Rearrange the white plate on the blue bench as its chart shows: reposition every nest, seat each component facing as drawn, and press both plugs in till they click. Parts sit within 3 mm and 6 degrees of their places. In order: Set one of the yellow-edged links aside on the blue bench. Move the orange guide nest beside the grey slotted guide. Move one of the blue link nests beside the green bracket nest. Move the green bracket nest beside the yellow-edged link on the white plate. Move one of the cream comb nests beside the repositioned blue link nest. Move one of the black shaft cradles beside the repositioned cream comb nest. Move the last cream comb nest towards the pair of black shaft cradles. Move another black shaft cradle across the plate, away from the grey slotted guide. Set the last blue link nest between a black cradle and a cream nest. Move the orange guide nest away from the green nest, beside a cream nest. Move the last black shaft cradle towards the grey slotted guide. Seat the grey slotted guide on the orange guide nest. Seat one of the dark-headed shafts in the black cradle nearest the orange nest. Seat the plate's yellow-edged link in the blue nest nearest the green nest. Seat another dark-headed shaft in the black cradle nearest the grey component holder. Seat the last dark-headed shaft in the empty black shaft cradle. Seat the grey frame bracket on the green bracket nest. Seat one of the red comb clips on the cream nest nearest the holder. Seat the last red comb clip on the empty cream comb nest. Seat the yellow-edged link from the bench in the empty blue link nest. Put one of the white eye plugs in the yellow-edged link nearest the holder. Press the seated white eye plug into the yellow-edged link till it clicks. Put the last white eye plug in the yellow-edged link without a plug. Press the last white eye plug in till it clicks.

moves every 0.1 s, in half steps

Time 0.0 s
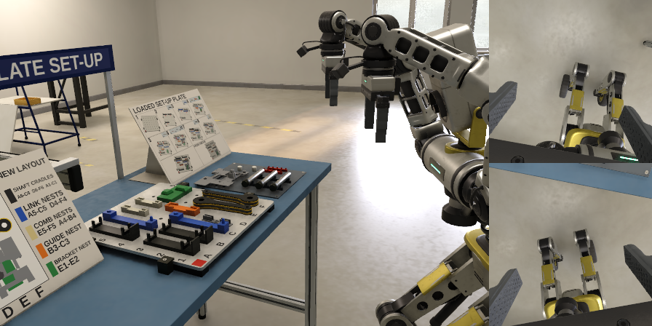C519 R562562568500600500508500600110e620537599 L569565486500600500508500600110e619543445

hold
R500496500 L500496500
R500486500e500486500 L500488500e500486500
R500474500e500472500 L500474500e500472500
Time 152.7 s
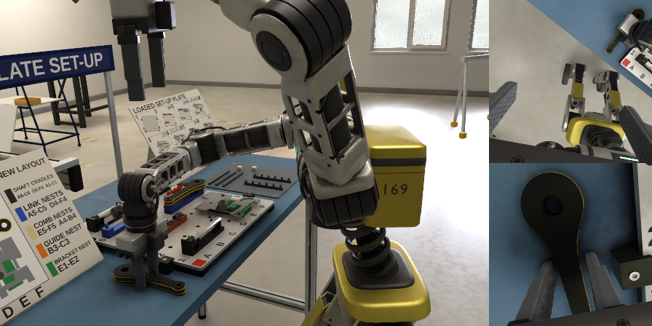C519 R442635459500600500547500588024e470581526 L464526413500600500508500600110e513504372

hold
hold
R500498500
R500486500
R498466506500504500500
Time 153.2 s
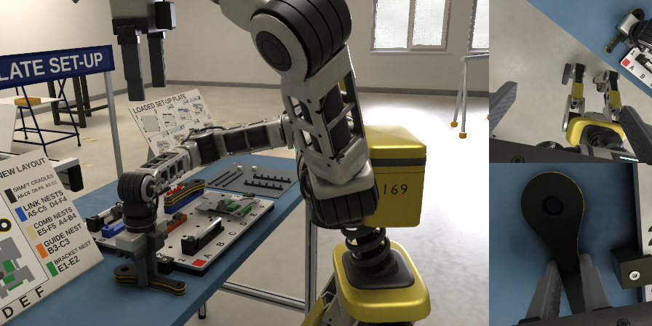C519 R443635459500600500547500588020e470580526 L464526413500600500508500600110e513504372

R491436527500518500500
R481418551500534500500
R471428577500552500500
R466452592500566500500
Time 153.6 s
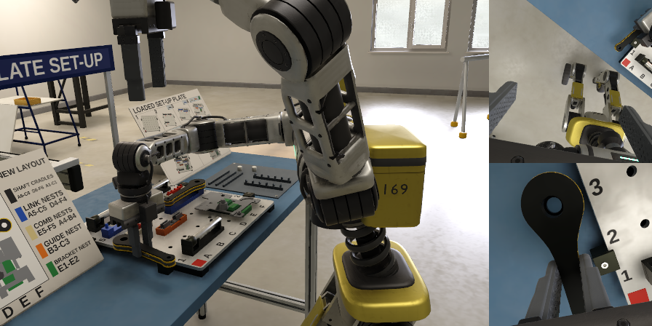C519 R439620469500600500566500575020e470573534 L464526413500600500508500600110e513504372

R463476601500572500500
R463490601500572500500
R463498601500572500500
R461500601500572500500
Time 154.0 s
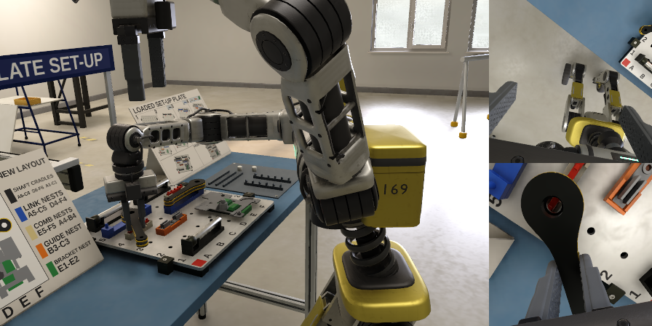C519 R431617491500600500595500530020e474572548 L464526413500600500508500600110e513504372

R460500603500572500500
R463500601502572501500
R464502598502570501500
R466502590500564500500
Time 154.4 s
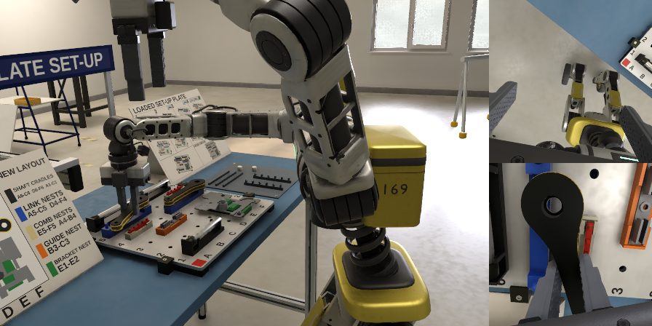C519 R423617512500600500597500477020e479572557 L464526413500600500508500600110e513504372

R474504567500548500500
R484502543500530500500
R491500520502514501500
hold
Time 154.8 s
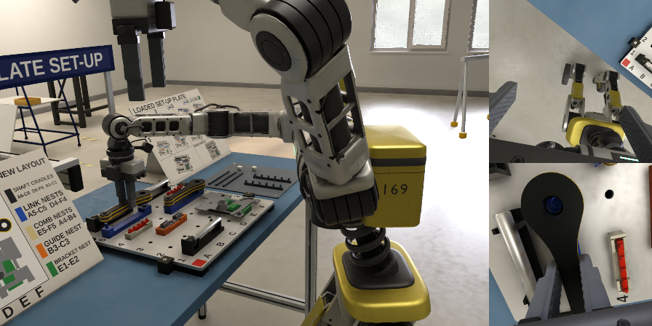C519 R419618523500600500588500453020e480572559 L464526413500600500508500600110e513504372

R500500500
hold
hold
R503504499
R503508499
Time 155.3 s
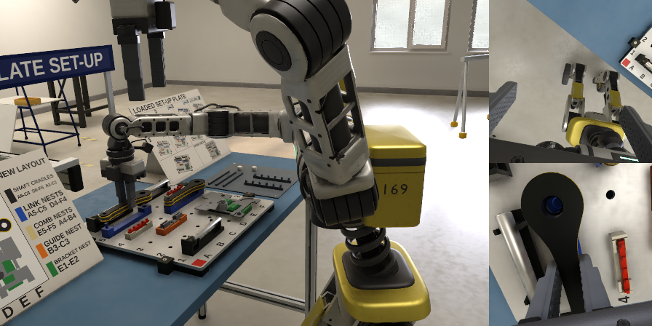C519 R419618523500600500588500453020e480572559 L464526413500600500508500600110e513504372

R501512498
R501514498
R501518498
R502520501
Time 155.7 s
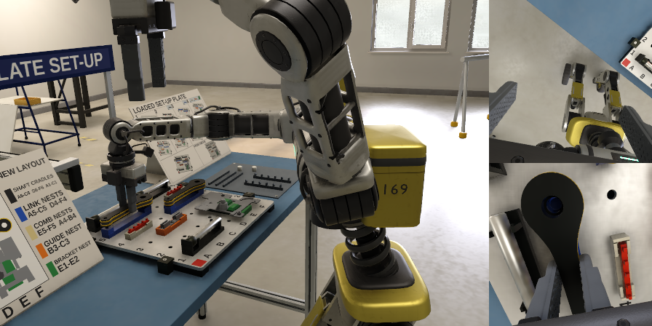C519 R419621523500600500588500453020e481573559 L464526413500600500508500600110e513504372

R500514500
hold
hold
hold
R500502500500500500510
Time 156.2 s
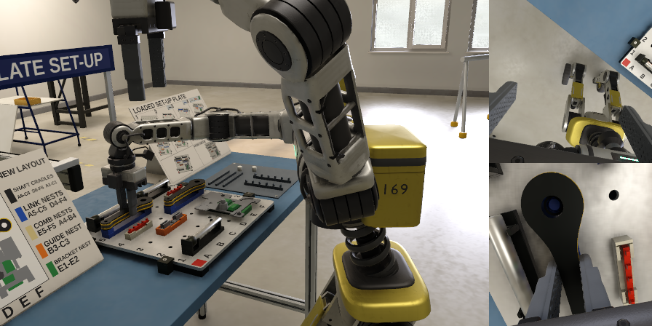C519 R419623523500600500588500453020e481574559 L464526413500600500508500600110e513504372

R500502500500500500508
hold
hold
R500492500
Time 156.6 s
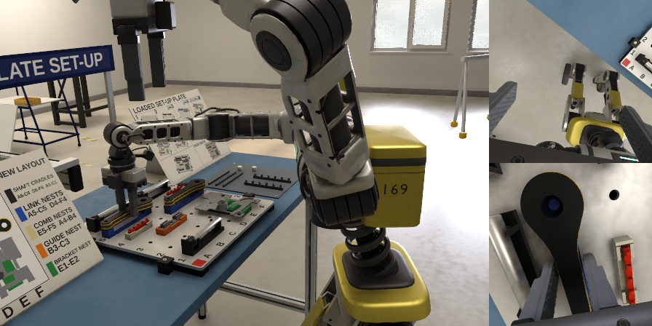C519 R419623523500600500588500453028e481574559 L464526413500600500508500600110e513504372

R500480500
R503470503
R509466511
R524472531
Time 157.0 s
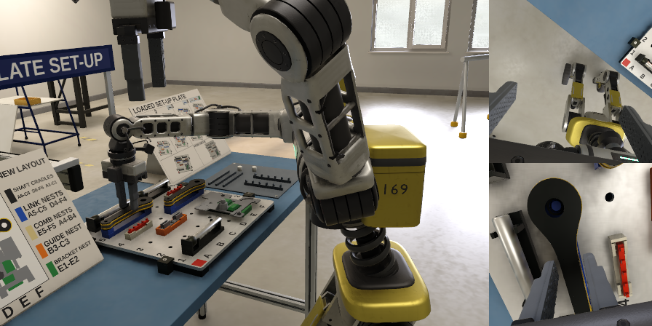C519 R419619523500600500588500453028e481572560 L464526413500600500508500600110e513504372

R541486553
R557496571
R564500580
R566502582
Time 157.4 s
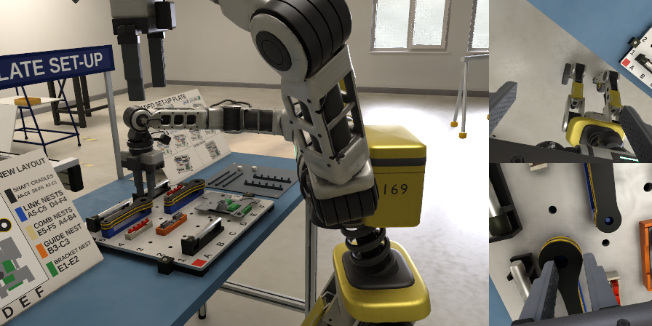C519 R431616537500600500588500453028e492572573 L464526413500600500508500600110e513504372

R565500584
R568500583
R568500583
R566500582
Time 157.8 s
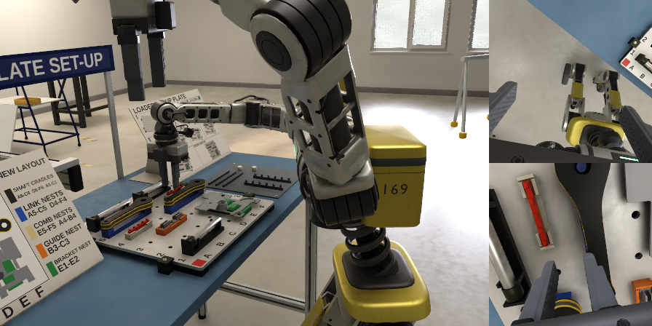C519 R445616555500600500588500453028e510571586 L464526413500600500508500600110e513504372

R565500584
R566502582
R566500582
R568500583
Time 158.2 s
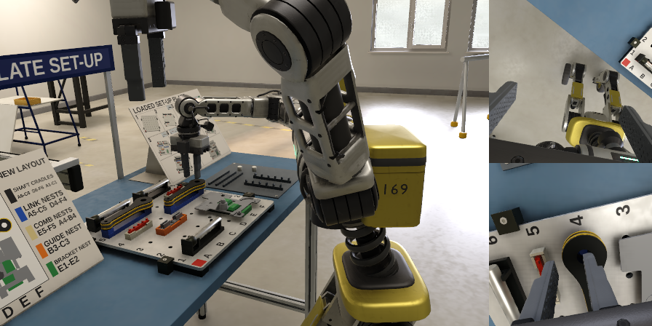C519 R459616573500600500588500453028e528569592 L464526413500600500508500600110e513504372

R565500584
R565500584
R565500584
R568500583
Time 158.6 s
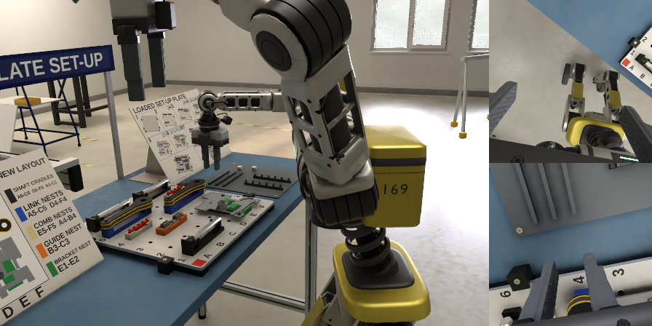C519 R471616589500600500588500453028e545565594 L464526413500600500508500600110e513504372

R568500583
R566500582
R566500582
R567500585e540494492
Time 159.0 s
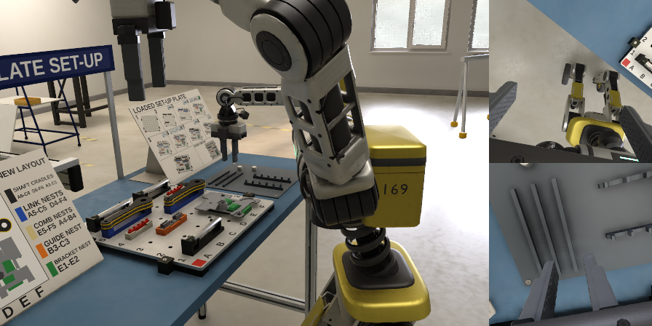C519 R487616609500600500588500453028e557561592 L464526413500600500508500600110e513504372

R568500583
R564512580
R562534579
R552544567
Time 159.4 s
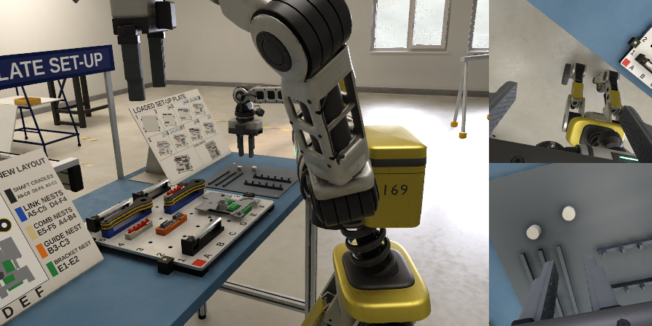C519 R501619627500600500588500453028e563560591 L464526413500600500508500600110e513504372

R538538546
R521524526
R507510511
hold
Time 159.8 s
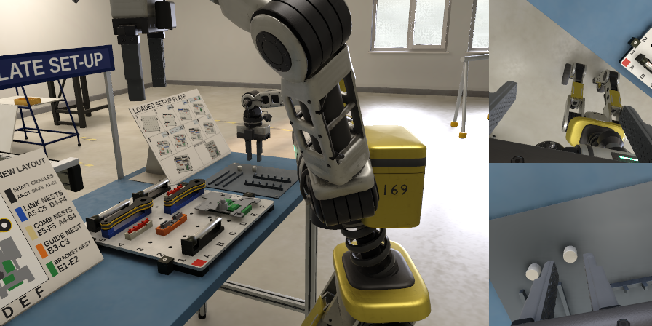C519 R506625633500600500588500453028e564560590 L464526413500600500508500600110e513504372

hold
hold
hold
R501514498
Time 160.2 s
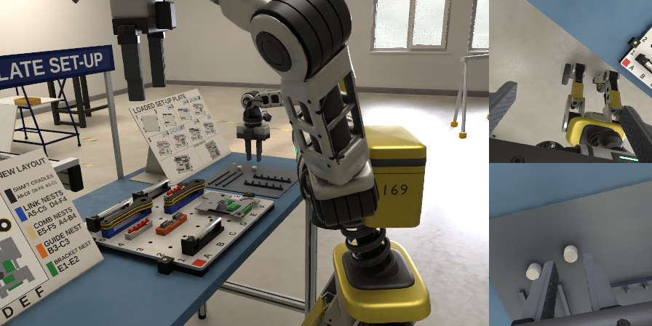C519 R506625633500600500588500453028e563560590 L464526413500600500508500600110e513504372

R499530497
R499534497
R500528500
R500516500
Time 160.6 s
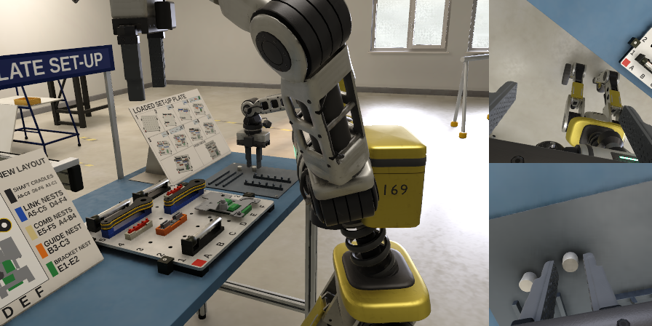C519 R506632633500600500588500453028e562560591 L464526413500600500508500600110e513504372

R500506500
hold
R500500500500500500480
hold
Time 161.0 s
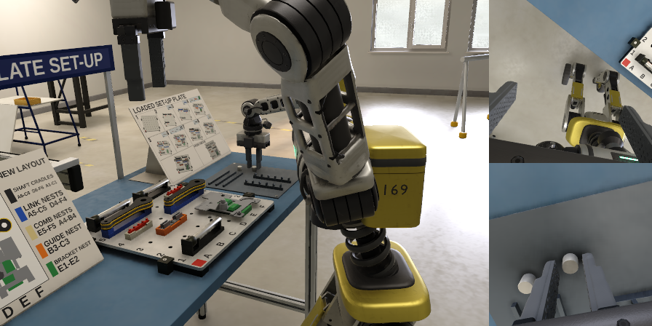C519 R506632633500600500588500453015e562560591 L464526413500600500508500600110e513504372

hold
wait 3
R500496500
R500482500
R497464495
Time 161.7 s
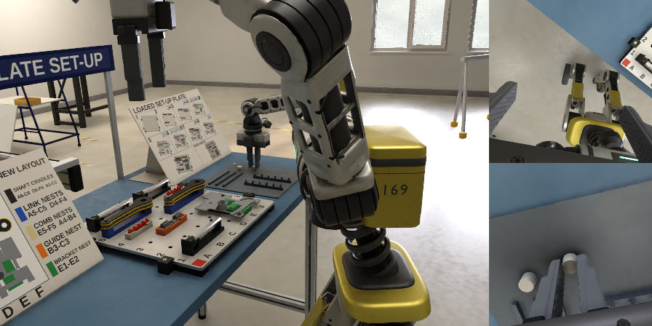C519 R506631633500600500588500453015e563560591 L464526413500600500508500600110e513504372

R484440478e509504499
R469422458
R453428436
R444450421
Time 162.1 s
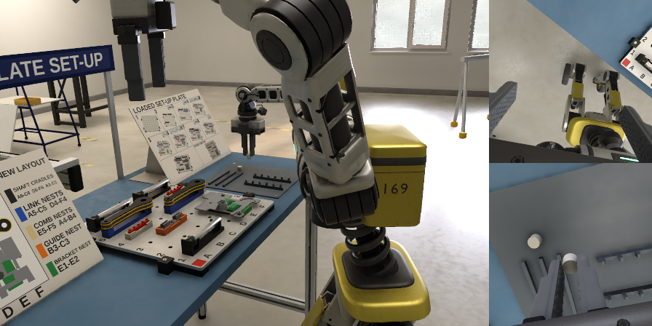C519 R500616625500600501588501453015e564560590 L464526413500600500508500600110e513504372

R436476412
R436494412
R438500412
R438500412
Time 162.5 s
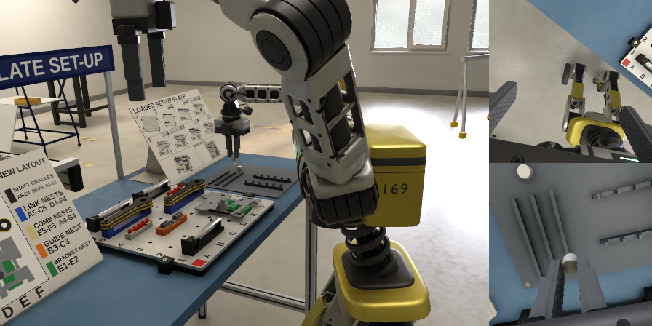C519 R488613608500600501588500453015e557561592 L464526413500600500508500600110e513504372

R438500412
R437500414
R437502414
R438502412
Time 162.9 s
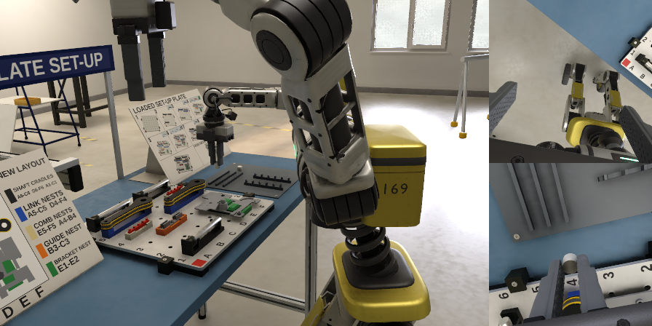C519 R473613587500600500588500453015e545565594 L464526413500600500508500600110e513504372

R439502415
R443502423
R458504442
R474504464
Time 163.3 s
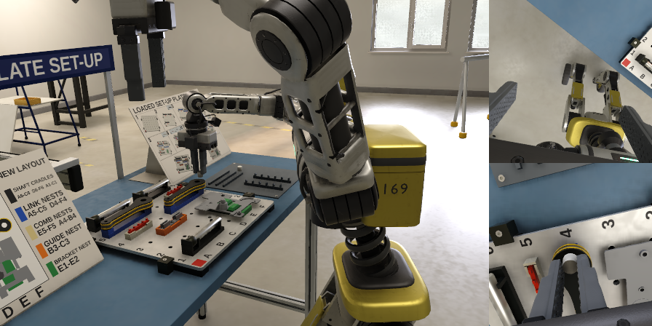C519 R462614571500600501588500453015e530569592 L464526413500600500508500600110e513504372

R489504484
R496502494
hold
hold
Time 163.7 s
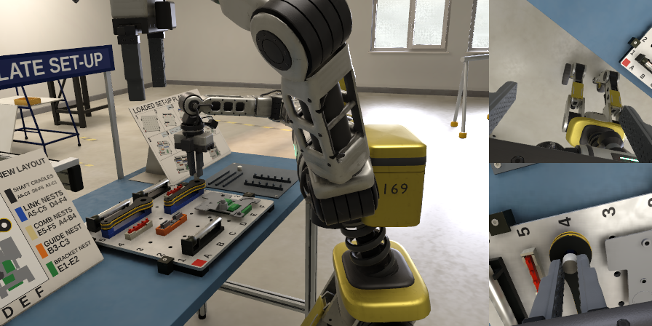C519 R460614569500600500588500453015e528569592 L464526413500600500508500600110e513504372

R502504501
R503508499
R501512498
R500514500
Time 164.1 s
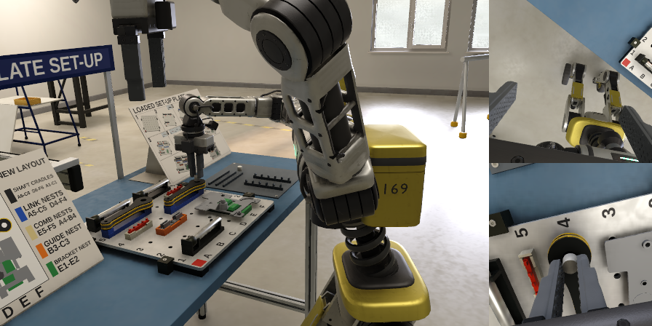C519 R461616569500600500588500453015e528570592 L464526413500600500508500600110e513504372

R500516500
R500518500
R500512500
hold
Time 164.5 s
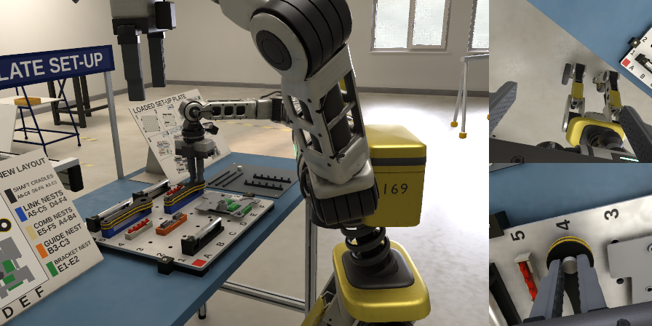C519 R461619569500600500588500453015e529570592 L464526413500600500508500600110e513504372

hold
R500500500500500500510
hold
hold
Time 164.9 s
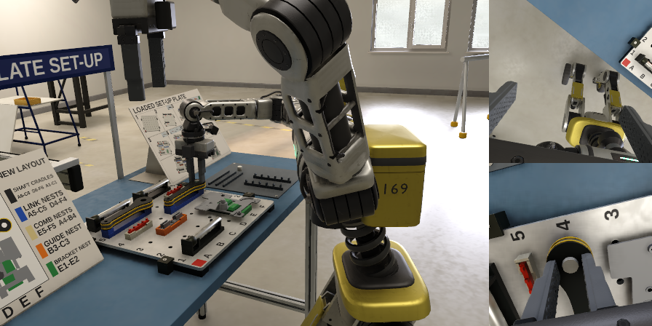C519 R461619569500600500588500453025e529570592 L464526413500600500508500600110e513504372

hold
R500498500
R500488500
R500478500
R500484500
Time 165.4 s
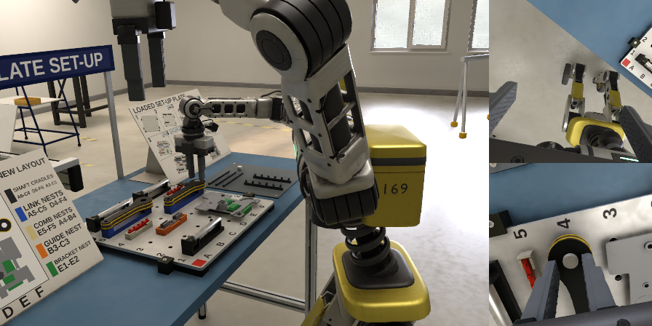C519 R461616569500600500588500453025e529570592 L464526413500600500508500600110e513504372

R500494500
hold
R500500500500500500474
hold
hold
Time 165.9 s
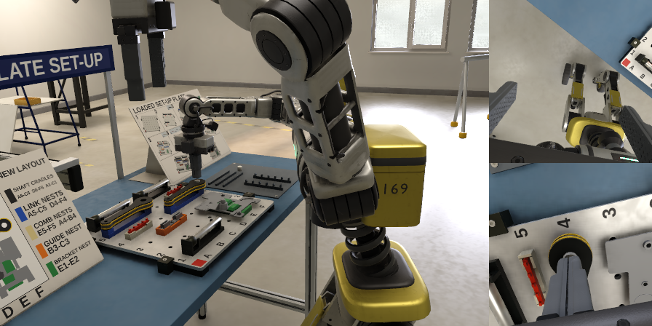C519 R461616569500600500588500453000e528570592 L464526413500600500508500600110e513504372

hold
R500504500
R500514500
R500520500
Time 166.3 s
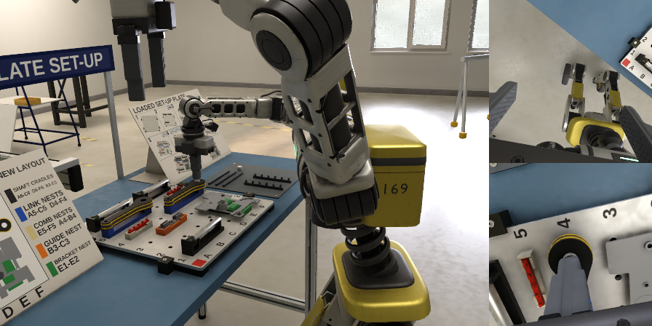C519 R461617569500600500588500453000e529570592 L464526413500600500508500600110e513504372

R500522500
R500520500
R500528500
R500530500
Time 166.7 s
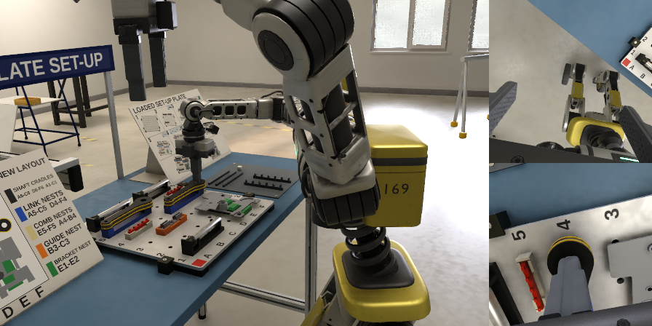C519 R461619569499600501588501453000e529570592 L464526412500600500508500600110e513504372

hold
hold
R500516500
R500502500
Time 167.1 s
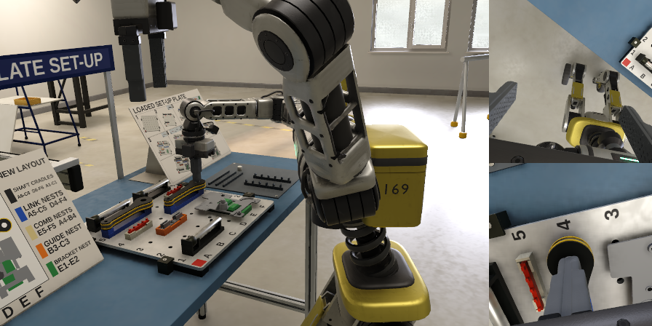C519 R461619569500600501588501453000e529570592 L464526412500600500508500600110e513504372

R501490504
R505478510
R517480533
R528492555500500500529
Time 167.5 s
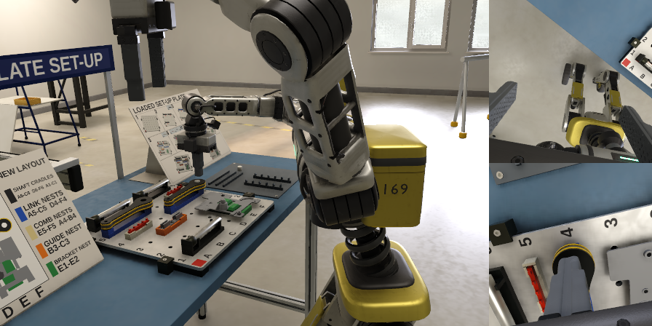C519 R463615574500600500588500453000e531569592 L464526413500600500508500600110e513504372

R537500575
R540500584
R542498590
R543500588
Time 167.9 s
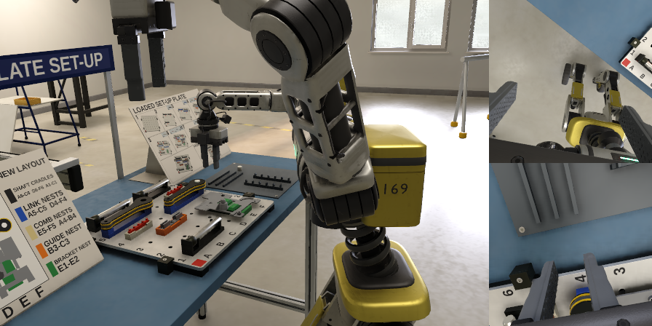C519 R472615592500600500588500453029e542566594 L464526413500600500508500600110e513504372

R543500588
R543500588
R542500590e528494499
R542500590e523500501
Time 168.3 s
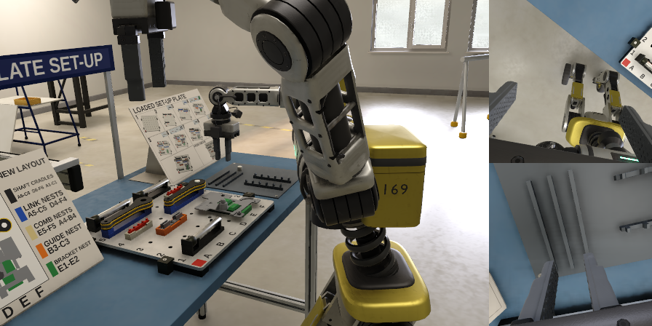C519 R481615611500600500588500453029e550563593 L464526413500600500508500600110e513504372

R543502588
R541506587
R542526585
R538544578
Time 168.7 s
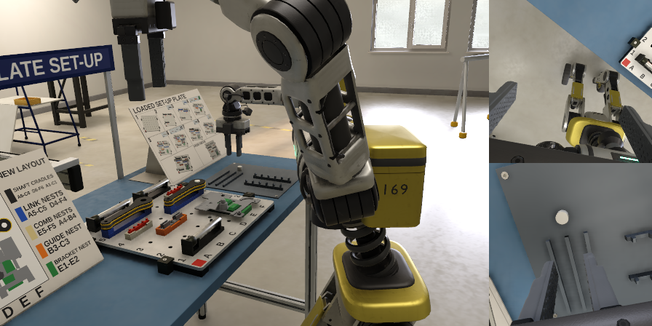C519 R488618627500600500588500453029e552563593 L464526413500600500508500600110e513504372

R529546560
R519536540
R509518518
hold
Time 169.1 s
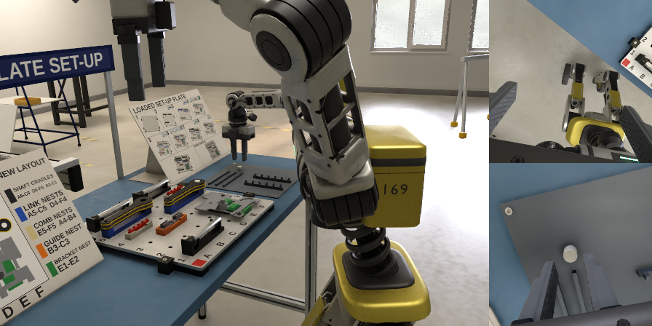C519 R493625636500600500588500453029e550564593 L464526413500600500508500600110e513504372

hold
R498516499
R498530499
R499534497
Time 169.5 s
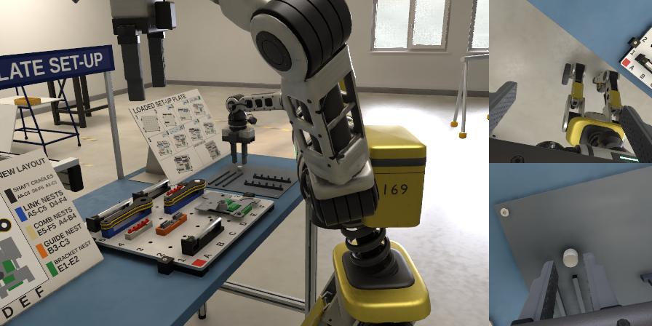C519 R493629636500600500588500453029e550564593 L464526413500600500508500600110e513504372

R501526498
R500516500
R500508500
hold
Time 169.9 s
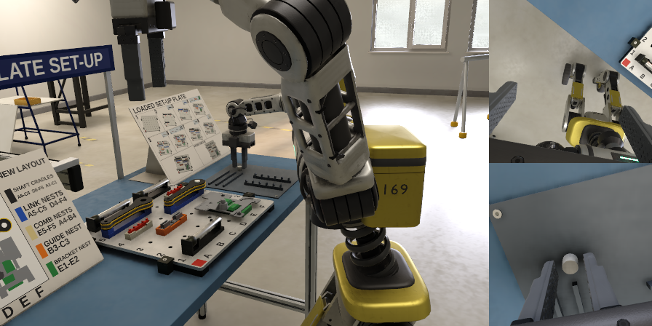C519 R493632636500600500588500453029e550564593 L464526413500600500508500600110e513504372

hold
hold
R500500500500500500480
hold
hold
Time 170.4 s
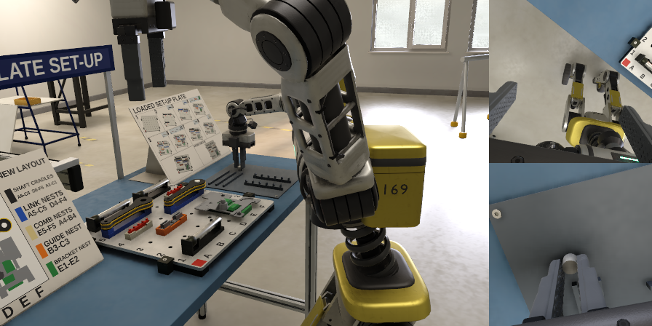C519 R493632636500600500588500453015e550564593 L464526413500600500508500600110e513504372

hold
R500498500
hold
R500490500
R498476499
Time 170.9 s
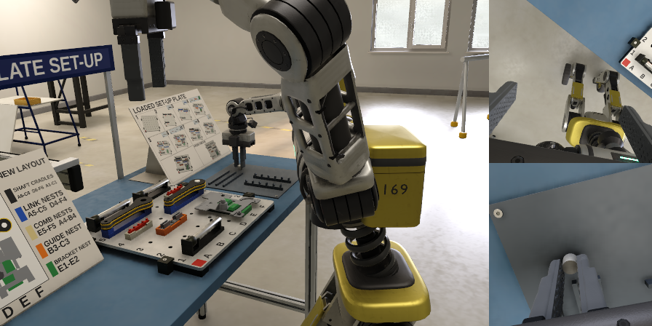C519 R493631636500600500588500453015e550564593 L464526413500600500508500600110e513504372

R491452489
R479426468
R465422446
R452438428
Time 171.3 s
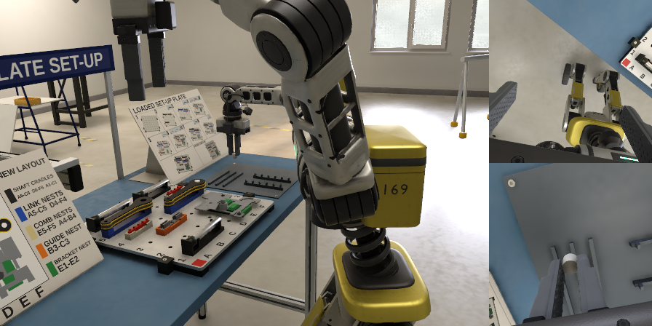C519 R487616628500600501588500453015e551563593 L464526413500600500508500600110e513504372

R443464416
R442486414
R442498414
R442500414
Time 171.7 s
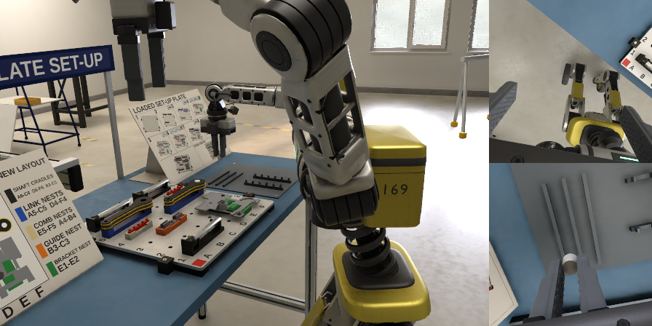C519 R475613609500600501588500453015e546564594 L464526413500600500508500600110e513504372

R442500414
R441500416
R441500416
R442502414e443508494 Le500500500
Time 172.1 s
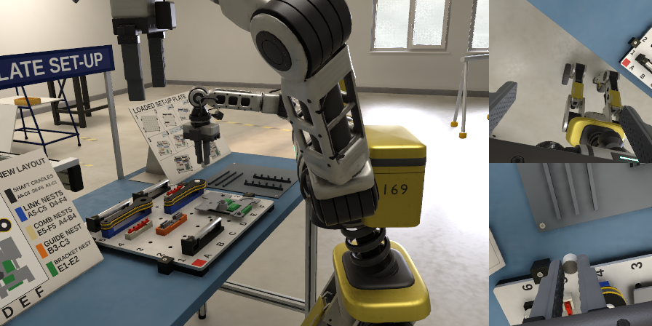C519 R463613591500600500588500453015e536568593 L464526413500600500508500600110e513504372

R442502414
R443498416499500502500
R444500414
R442500414
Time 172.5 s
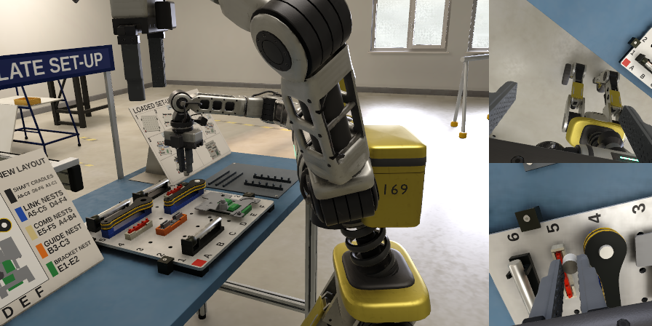C519 R450613573500600500588500453015e522570590 L464526413500600500508500600110e513504372

R442500414
R442500414
R443500416
R443500416
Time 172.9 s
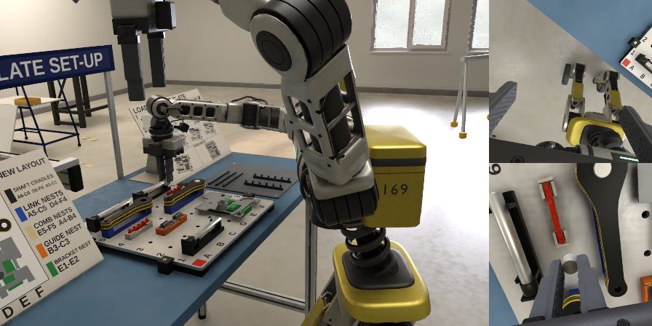C519 R438613554500600500588500453015e505572583 L464526413500600500508500600110e513504372

R443502416
R444504419
R455504433
R469504452
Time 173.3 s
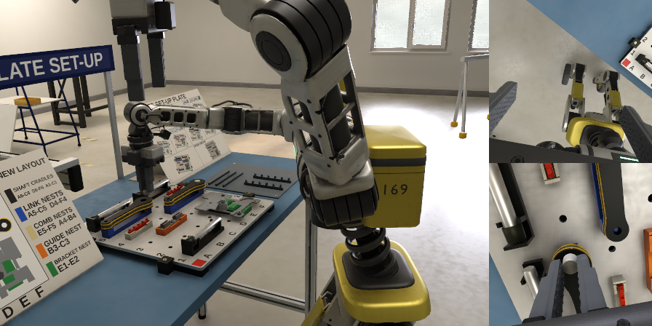C519 R428614539500600500588500453015e491573572 L464526413500600500508500600110e513504372

R483504474
R493502489
hold
hold
R500504500
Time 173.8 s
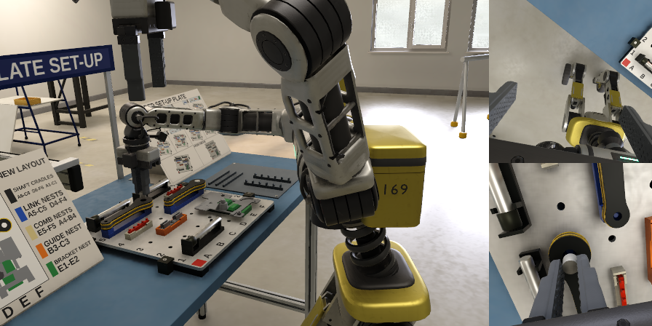C519 R426614536500600500588500453015e489573570 L464526413500600500508500600110e513504372

R500510500
R500514500
R500514500
R500516500
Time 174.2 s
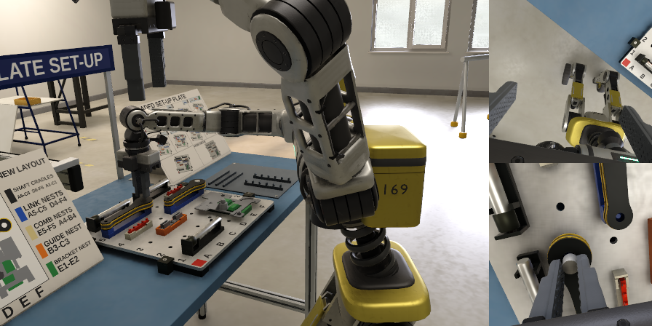C519 R426617536500600500588500453015e489574570 L464526413500600500508500600110e513504372

R500518500
hold
hold
hold
